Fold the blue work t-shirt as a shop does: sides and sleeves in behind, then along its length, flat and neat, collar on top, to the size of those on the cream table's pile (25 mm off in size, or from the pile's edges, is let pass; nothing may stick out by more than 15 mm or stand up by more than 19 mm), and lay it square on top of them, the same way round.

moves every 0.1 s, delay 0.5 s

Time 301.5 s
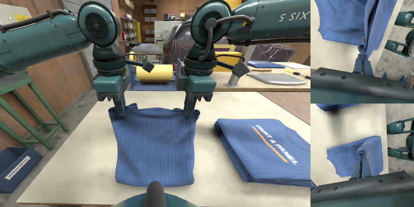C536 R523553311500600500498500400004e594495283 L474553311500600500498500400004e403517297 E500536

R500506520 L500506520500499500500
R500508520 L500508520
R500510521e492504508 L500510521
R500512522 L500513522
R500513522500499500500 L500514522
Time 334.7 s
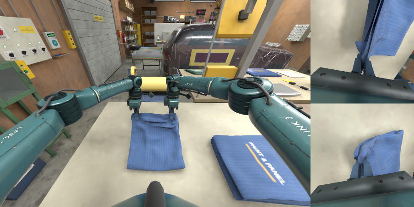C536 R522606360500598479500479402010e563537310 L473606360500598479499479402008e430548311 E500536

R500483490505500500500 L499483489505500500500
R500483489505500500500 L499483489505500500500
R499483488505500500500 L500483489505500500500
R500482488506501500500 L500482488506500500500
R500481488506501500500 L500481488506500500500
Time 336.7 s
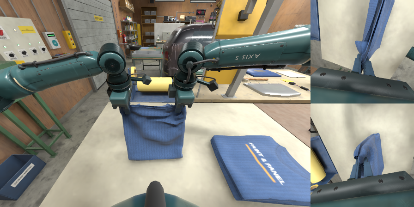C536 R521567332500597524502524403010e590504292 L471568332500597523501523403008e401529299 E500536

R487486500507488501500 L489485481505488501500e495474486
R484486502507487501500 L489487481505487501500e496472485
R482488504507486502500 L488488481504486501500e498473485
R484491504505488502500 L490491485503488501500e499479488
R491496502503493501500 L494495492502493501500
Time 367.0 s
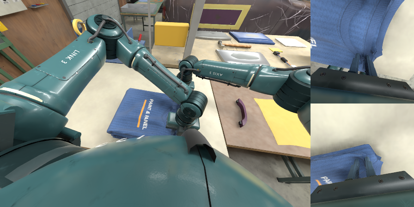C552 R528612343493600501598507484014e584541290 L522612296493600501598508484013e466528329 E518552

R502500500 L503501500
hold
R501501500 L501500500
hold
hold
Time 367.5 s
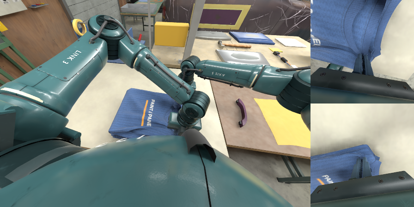C552 R530612343493600501598507484006e585541290 L523612296492600502598508484005e467528329 E518552

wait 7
R501496500500500501500e501494499 L500496499500500501500e501493499
R501491500500501504500 L500491499500500503500
R501487500501501507500 L501487499501500507500
R501487500502500510500 L501486499501500510500
R501486501502500513495 L501486499502500513495
R501487500502500513500 L501487499502500513500
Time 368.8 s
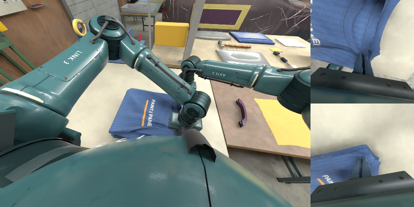C552 R530612343493600501598507484005e586541290 L524612295492600501598508484005e468528329 E518552

R501491500501500508500 L501491499501500508500
hold
hold
hold
R500500500
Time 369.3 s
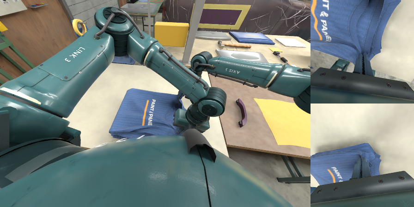C552 R531605343476597504596524484003e593539286 L524605295476597504596524485003e475524326 E518552

hold
hold
hold
hold
hold
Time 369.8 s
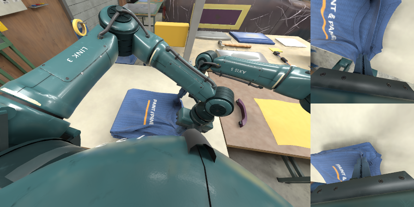C552 R531604343472596504595528484003e595540284 L524603295472596504595528485002e478523324 E518552

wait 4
L501505499500500498500
L502510499500500496500
L501511499500500495500
L501509498500500495516
L501506498
hold
hold
L500499500499501500512
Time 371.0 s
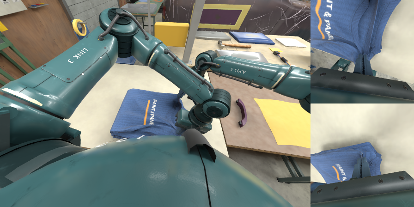C552 R531604343472596504595528484003e595540285 L524606294475597504596525485002e477524325 E518552

L501496500499501499500
L501493501500502498509
L501488500500505496500
L500485499499509496500
L498488499499512497500
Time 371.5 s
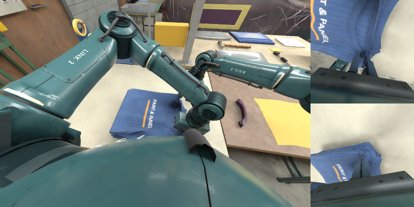C552 R531604343472596504595528484003e595540285 L525608294479598504596522484023e476526325 E518552

L497493498499515498500
L497497497499516499500
L497498498499517499500e497495500
L497498498499517498500
L497497498499516498500
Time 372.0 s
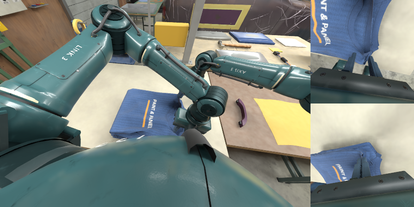C552 R531604343472596504595528484003e595540285 L525603294484599505595516474036e473523326 E518552

L497497498499516499500
L497498498499517499500
L497498498498517499500
L497498498498516499500
L497498498498516499500
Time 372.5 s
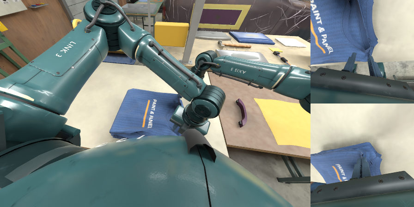C552 R531604343472596504595528484003e595540285 L523601293489599507584513447036e470521327 E518552

L497498498499516499500
L497498498499516499500
L497498498498517500503
L497498497498517500500
L497499497498516499500
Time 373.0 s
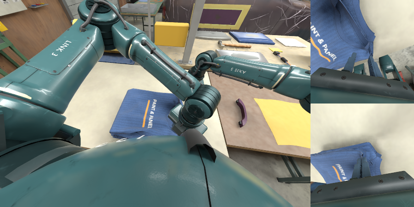C552 R531604343472596504595528484003e595540284 L521599291494600507564509424036e467521328 E518552

L497499498498516499500
L497499498498516500500e495498501
L497499498498516500500
L497499498498516500500
L497499498498517500500
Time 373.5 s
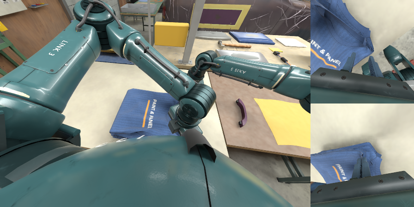C552 R531604343472596504595528484003e595540284 L520598290497600506537507407039e464521329 E518552

L497499498498517500500
L497500498498516500500
L497500497498515500500
L498500498499510500500
hold
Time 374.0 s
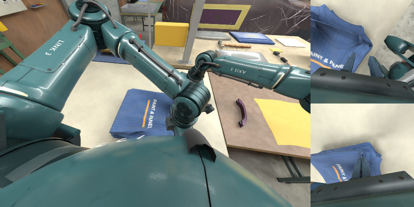C552 R531604343472596504595528484003e595540285 L518598289499600503508503400039e461521329 E518552

hold
L503507499500499501500
L506513498499499501497
L507515497
L506514498
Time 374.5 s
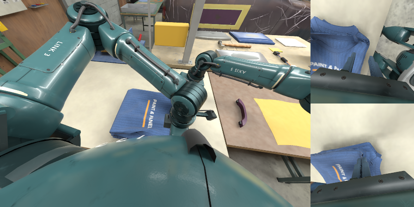C552 R531604343472596504595528484003e595540285 L517598288500600500483500401039e459522330 E518552

L504512498
L502508499
hold
hold
hold
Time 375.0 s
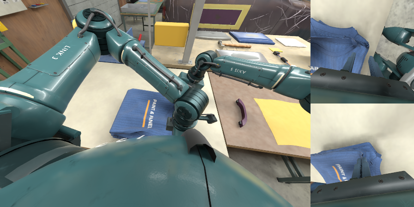C552 R531604343472596504595528484003e595540284 L519603287499600500484499401039e462525330 E518552

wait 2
L500505500501500499500
L501509500e502501500
L501510500500500499500
L501509500
hold
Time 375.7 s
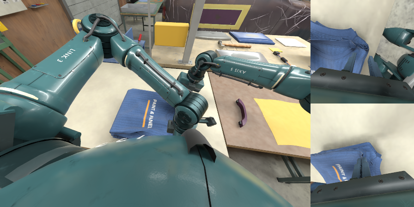C552 R531604343472596504595528484003e595540285 L520606287499600500484499401036e464528330 E518552

L500502500
hold
hold
L500500500500500500493
L499500500500501500486
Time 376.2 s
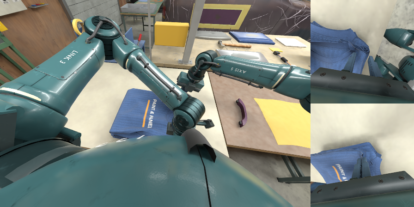C552 R531604343472596504595528484003e595540284 L520610287500600500484500401036e464529330 E518552

hold
L500500500
hold
hold
hold
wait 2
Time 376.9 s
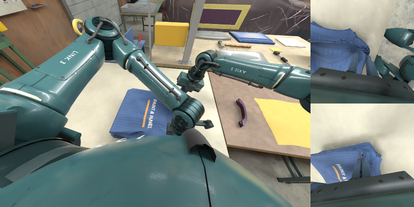C552 R531604343472596504595528484003e595540285 L520610287500600500483500401022e464529330 E518552

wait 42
L500500500500500501492
hold
L500500500500500500500
hold
hold
L500500500500500500493
L500500500500500500493
hold
L500500500500500500495
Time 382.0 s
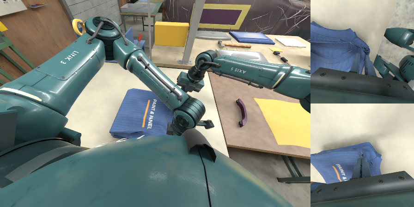C552 R531604343472596504595528484003e595540285 L520610287500600500483500401014e465529330 E518552

hold
hold
hold
hold
hold
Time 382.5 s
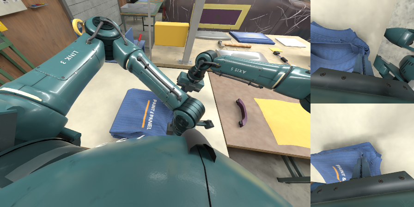C552 R531604343472596504595528484003e595540285 L520610287500600500483500401005e465529330 E518552

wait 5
R502503500501499504500 L502498500
R504506499502499508500 L504496501500499500500
R505508499502500510500 L505496501
R504508499502500511500 L506496502
R504509499502500512500 L506498503
R504508499502500512500 L507499503
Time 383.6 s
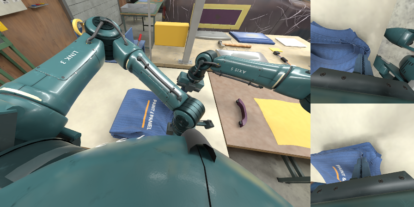C552 R531604343472596505594529484003e595540284 L520610287500600500483500401003e465529330 E518552

R505508499502500512500 L507501502
R505507500502500511500 L506502501
R503505500501500507500
hold
L500500500
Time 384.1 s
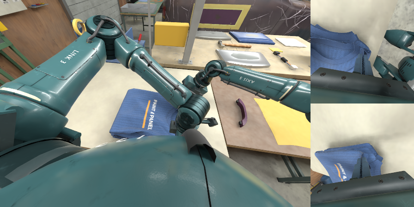C552 R533608343454588508587547486003e602547279 L523608288500600500484500401003e466528329 E518552

hold
hold
hold
hold
hold
R501500500 L501501499
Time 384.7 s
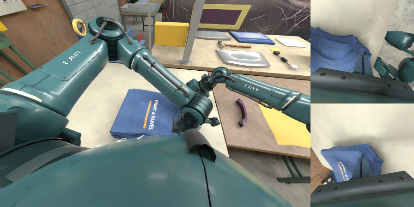C552 R534610343443581510580558487003e606554274 L525608288500600500484500401003e467529329 E518552

R501501500500500500511 L501503498499501500510
R499500500 L500502496
R496498500500500500515 L499501495500500500515
R494496500 L499500493
R495496501500500500508 L499499493500500500510
R499497500 L499497494
R505497499 L499496496500500500504
R511498498 L500493496
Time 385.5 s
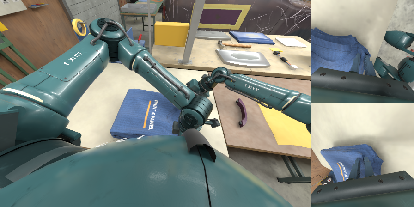C552 R534610343443582510580558487018e606554274 L525609287500600499484499401018e468530329 E518552

R516499498 L500489497500500500504
R520499497 L499484498
R521498497500500500506 L497480500500500500504
R520494495 L496478501
R517490494500500500507 L496478501500500500504e492483500
